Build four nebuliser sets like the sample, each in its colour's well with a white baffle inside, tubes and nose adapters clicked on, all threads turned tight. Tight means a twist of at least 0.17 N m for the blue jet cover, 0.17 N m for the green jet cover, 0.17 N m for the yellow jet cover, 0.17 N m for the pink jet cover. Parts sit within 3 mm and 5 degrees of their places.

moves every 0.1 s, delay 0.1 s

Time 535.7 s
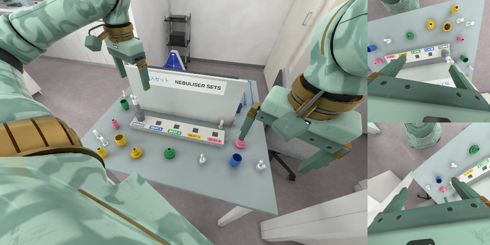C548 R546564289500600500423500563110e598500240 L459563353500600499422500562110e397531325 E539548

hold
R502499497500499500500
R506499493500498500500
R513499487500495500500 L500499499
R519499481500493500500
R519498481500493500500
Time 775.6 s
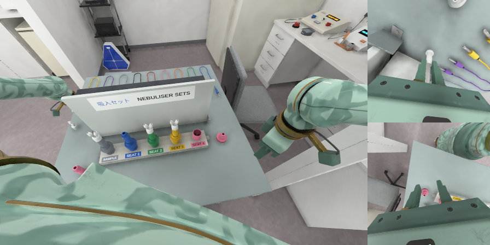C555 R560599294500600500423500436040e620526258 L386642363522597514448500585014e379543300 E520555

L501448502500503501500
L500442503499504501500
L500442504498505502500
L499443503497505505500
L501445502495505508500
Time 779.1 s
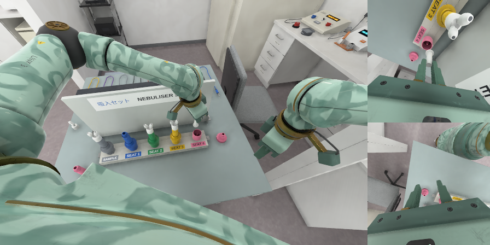C555 R560599294500600500423500436040e620526259 L514614334521597512450500586014e434540333 E520555

L504520500501499499500
L500508500
L499502500
hold
hold
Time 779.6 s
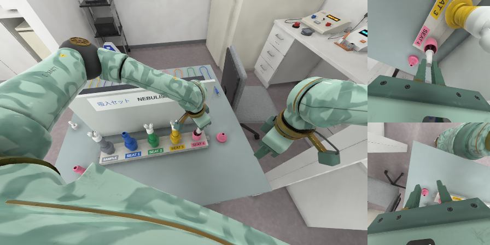C555 R560599294500600500423500436040e620526259 L517624334522597513448500585014e438546333 E520555

L500500500
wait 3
L497504498
L495509497
L495517498
L498523499e502511498
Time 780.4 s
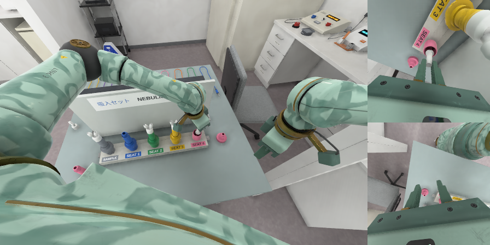C555 R560599294500600500423500436040e620526259 L516626333522597513448500586014e437548333 E520555

L500522499
L500516500
L500508500
hold
L500500499
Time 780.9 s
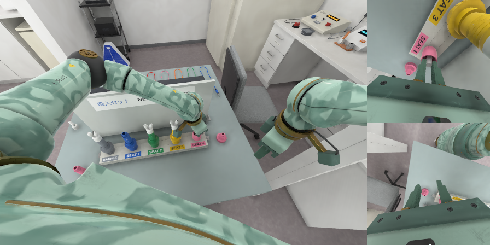C555 R560599294500600500423500436040e620526259 L516635333522597513448500586014e438553332 E520555

hold
L499500500500500500514
L499500500
hold
hold
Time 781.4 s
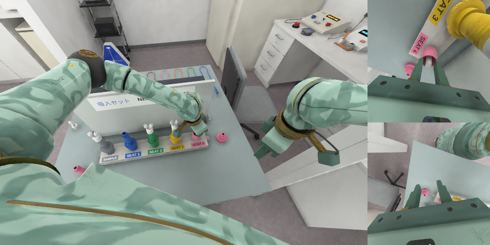C555 R560599294500600500423500436040e620526259 L516635333522597513448500586028e438553332 E520555

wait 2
L500492500
L502484500499499500506
L510481500498497501500
L519485500498494504514
L530493501496491506500
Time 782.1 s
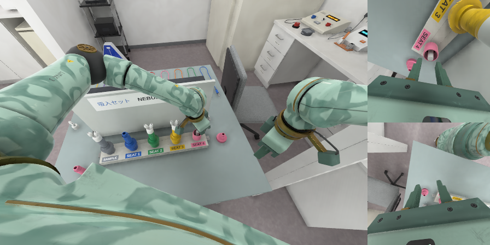C555 R560599294500600500423500436040e620526259 L518630333520597512446501584046e439550333 E520555

L539500501494488507513
L543504501493486508500
L542504501494486508509
L538504500494487506500
L533504500494489505500
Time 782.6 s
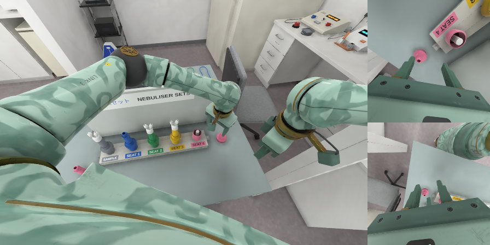C555 R560599294500600500423500436040e620526259 L538630334504600505428500570068e465550329 E520555

L522509500496493503500
L512514500498496501500
L504512501
hold
L500501500501500500500
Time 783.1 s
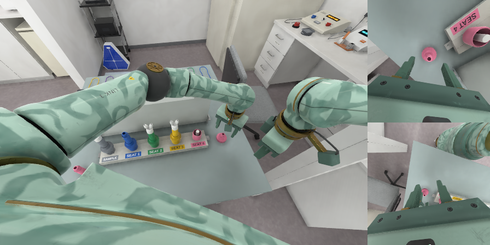C555 R560599294500600500423500436040e620526259 L547635334500600499422500563068e480555322 E520555

hold
hold
hold
hold
L499509501
L499519501500500500495
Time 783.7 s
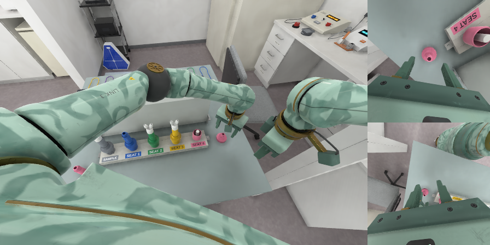C555 R560599294500600500423500436040e620526259 L547636334500600500422500563068e480555322 E520555

L499531500
L499537501
L499532500
L500521500
L500510499
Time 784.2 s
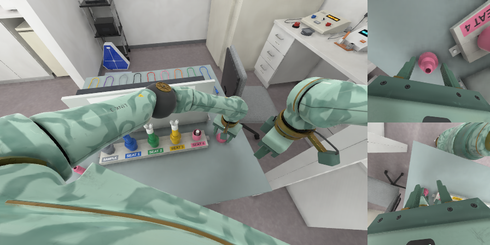C555 R560599294500600500423500436040e620526259 L546651335500600500422500563063e484565316 E520555

hold
hold
L500499500500500500478
hold
hold
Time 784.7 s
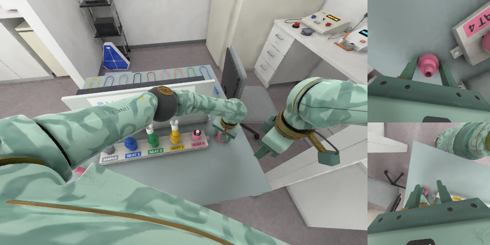C555 R560599294500600500423500436040e620526259 L546653335500600500422500563049e484566314 E520555

hold
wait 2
L499490500500499500490
L497480500500498500500
L486470500500494500500e476475525
L473465498500490500500e464468531
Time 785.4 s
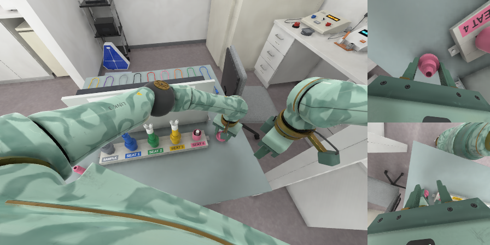C555 R560599294500600500423500436040e620526259 L545648335500600500421500561049e482564317 E520555

L462463497499486500500
L457464496499483500500
L456466496499482500500
L457468496499483501500
L463477496499485501500
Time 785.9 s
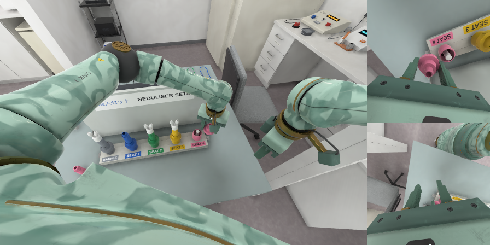C555 R560599294500600500423500436040e620526259 L526629333501600501407501537049e461547331 E520555

L471489497499488501500
L482505499500493501500
L491516500500496501500
L497515500
L499507500
